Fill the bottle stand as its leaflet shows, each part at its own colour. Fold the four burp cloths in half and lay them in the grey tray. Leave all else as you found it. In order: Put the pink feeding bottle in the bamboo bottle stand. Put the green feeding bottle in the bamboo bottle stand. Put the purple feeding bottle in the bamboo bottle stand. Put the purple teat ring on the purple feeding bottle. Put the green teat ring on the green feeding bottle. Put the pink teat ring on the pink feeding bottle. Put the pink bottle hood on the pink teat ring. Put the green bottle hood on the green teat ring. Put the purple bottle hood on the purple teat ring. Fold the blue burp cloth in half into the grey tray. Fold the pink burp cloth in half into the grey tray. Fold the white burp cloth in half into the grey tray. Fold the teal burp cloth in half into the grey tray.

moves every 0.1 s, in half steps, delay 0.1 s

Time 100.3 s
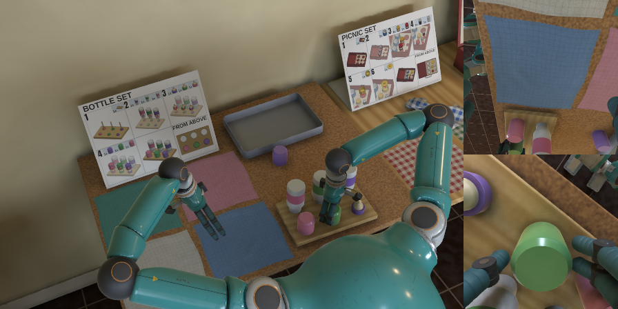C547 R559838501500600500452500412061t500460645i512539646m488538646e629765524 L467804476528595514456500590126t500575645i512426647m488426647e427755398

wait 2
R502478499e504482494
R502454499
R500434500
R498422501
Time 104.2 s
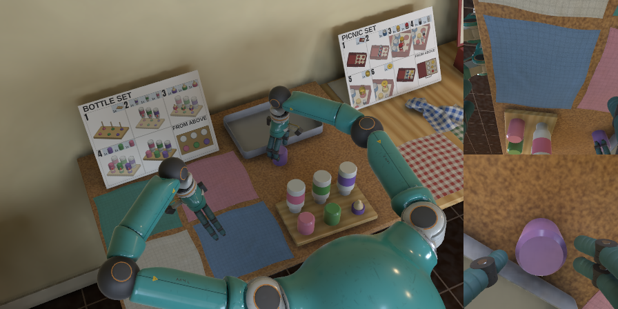C547 R523839570500600500452500412063t500459645i512540646m488539646e583777525 L467805476528595514456500590126t500575645i512426647m488426647e427755398

R501518502
R500510500
hold
hold
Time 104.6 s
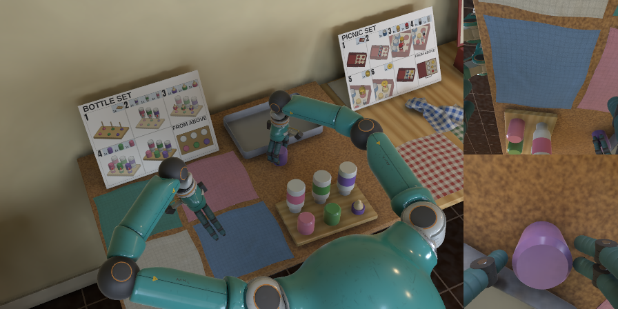C547 R523843570500600500452500412063t500459645i512540646m488539646e583779526 L467805476528595514456500590126t500575645i512426647m488426647e427755398

hold
Rt500505500i500495500m500495500
hold
Rt500505500i500495500
Rt500505500i500495500m500495500
Rt500505500i500495500
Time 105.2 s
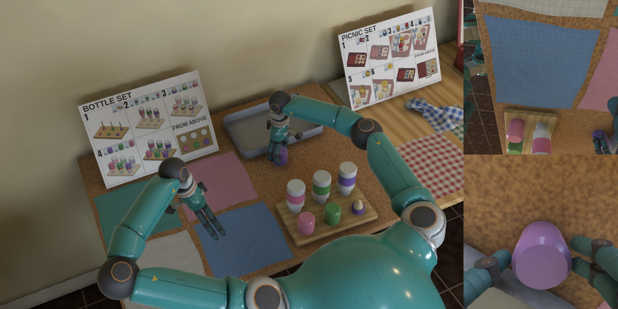C547 R523842570500600500452500412055t500463645i512536646m488535646e583779526 L467805476528595514456500590126t500575645i512426647m488426647e427755398

Rt500505500i500495500m500496500
Rt500505500i500495500m500496500
Rt500504500i500495500m500496500
Rt500499500i500501500m500496500
Rt500504499i500497499m500498500
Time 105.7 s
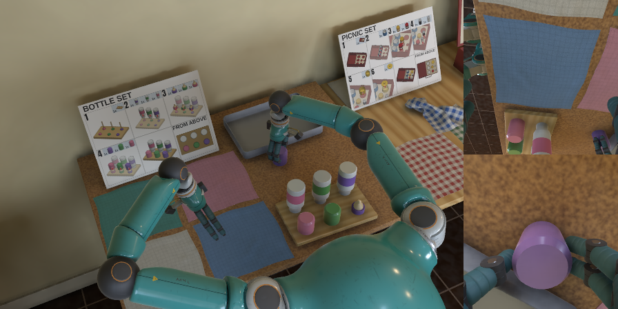C547 R523842570500600500452500412044t500469645i512531647m488530646e583779526 L467805476528595514456500590126t500575645i512426647m488426647e427755398

Rt500514497i500490498m500492499
Rt500523493i500483496m500485496
Rt500524492i500481495m500483495
Rt500524492i500480495m500481495
